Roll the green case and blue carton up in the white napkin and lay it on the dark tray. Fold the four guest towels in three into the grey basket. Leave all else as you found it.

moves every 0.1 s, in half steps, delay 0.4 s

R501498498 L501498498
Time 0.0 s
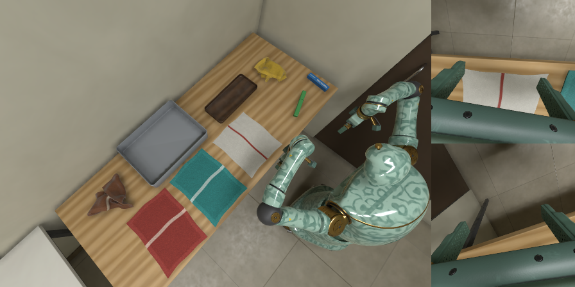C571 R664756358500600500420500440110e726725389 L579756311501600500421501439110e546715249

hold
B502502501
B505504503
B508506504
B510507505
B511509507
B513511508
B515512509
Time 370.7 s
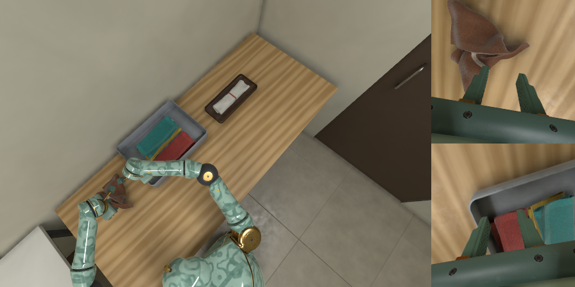C571 R407758296486598510432483571042e486718286 L371759258490599514574517435042e385715180

R497500478504522514500 L488488454501506490500
R496502473503528518500 L489484444502506486500
R494504468500530519500 L488484439503506484500
R492506468500530519500 L490484440503508484500
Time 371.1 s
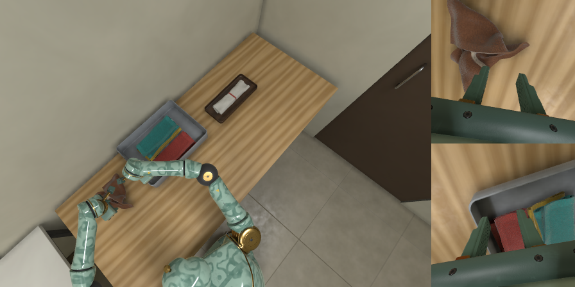C571 R406759295485598511433482572042e486718287 L370759257491599514574516434042e384715179

R490508467499530521500 L493484443503508484500
R488508467499530523500 L497482446503508484504
R486508466496530524500 L500482449504508482500
R485510468494528523500 L502484450504506482500
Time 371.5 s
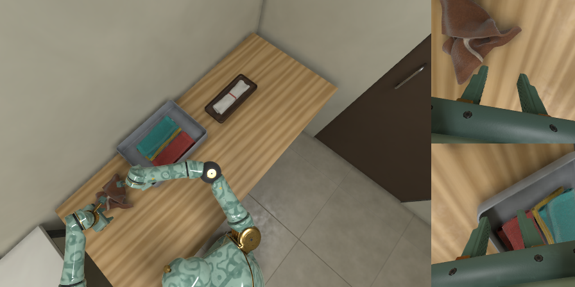C571 R405759290476596517451474583042e489719289 L368756246500599516572511431045e378715168

R483512467494528523500 L504484451504506482500
R481514467494528523500 L507484452506508483504
R478516463492526525500 L509482454506508483500
R478522463489524526500 L511484455506506483500
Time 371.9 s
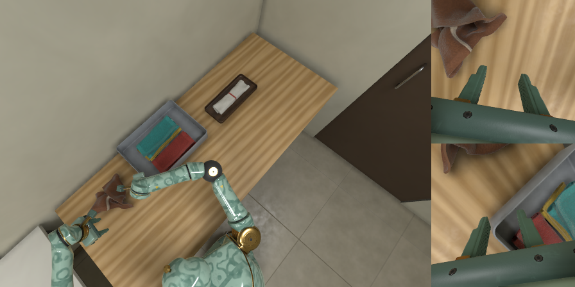C571 R403761283466591522475468591042e490722291 L367752235512598519568505427049e374716156

R478528465489524528500 L512484458508506484500
R476530463489524528500 L514484456508506482504
R473534460487522527500 L516482457508506482500
R471538459484520529500 L518482458508506482500
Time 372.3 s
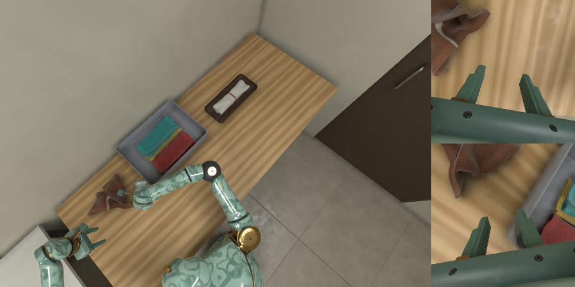C571 R398765276456586526499470595042e488726292 L367749225525594521565500424053e372717147

R471540461482520530500 L519482460508506482500
R471540461482520528500e480534491 L521484463508506482500
R475532467486514523500e481512487 L518486470508504484500
R482522477491510516500e490500492 L515490480504504489503
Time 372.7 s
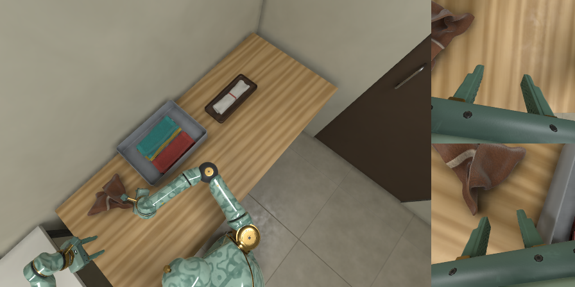C571 R393771269444578528520480596042e485734292 L370746216537589526561497421057e370720137

R494512487e495500496 L509492490502502494500
R499504496497502503500e498500499
hold
hold
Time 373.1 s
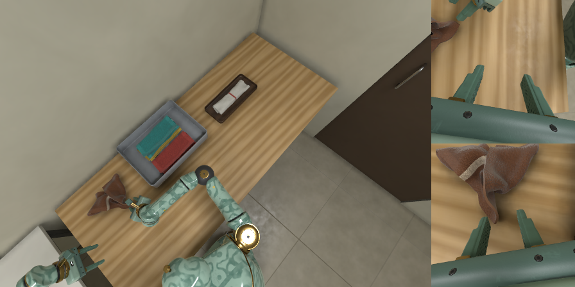C571 R386779261433569528535496593042e481742290 L374743208549582529558495419057e370724129

R502498501
hold
hold
R495504503
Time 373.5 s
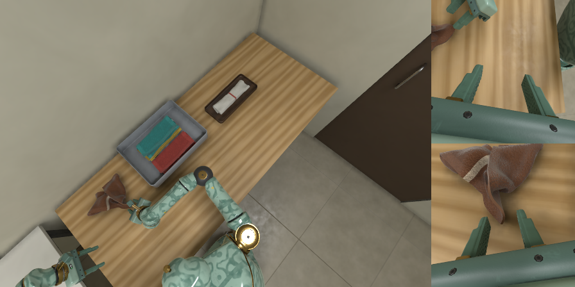C571 R385781260431567528538501593042e480742290 L375742207551580530557494418060e370724128

R490510505500500500497e494496494
R484516505
R479518506502500501497
R477522507
R478520510
R483516507
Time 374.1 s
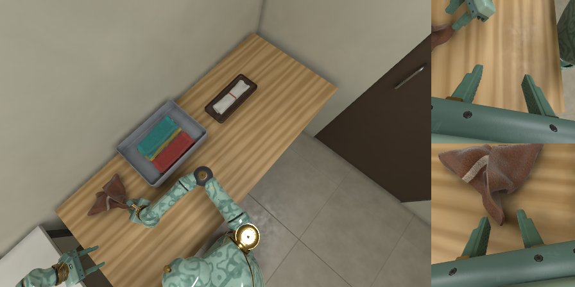C571 R384782260431567527538501593040e479742289 L375742207551581530557494418060e370724129

R488512504
hold
hold
hold
